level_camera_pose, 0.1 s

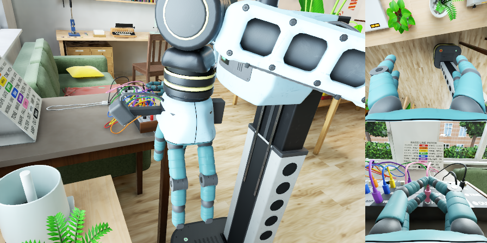R -148 442 1207, -90 -3 -43, -43 -3 90, 0, tips 19 0 130, 19 8 132, -19 13 131, -19 -7 130. L 14 234 272, 0 100 0, -27 0 96, 112, tips 19 66 131, 19 -66 131, -19 -66 131, -19 66 131. Base. Camera 525, 4 46 89, 100 -8 0
R463610552410497457457497590000t500500500i500500500m500500500r500500500 L504558318500600500473500596112t500500500i500500500m500500500r500500500 B500500500

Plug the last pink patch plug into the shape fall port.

R463614552410498457457497590000t500534470i500451446m500452452r500545452 L503558318500600500473500596112
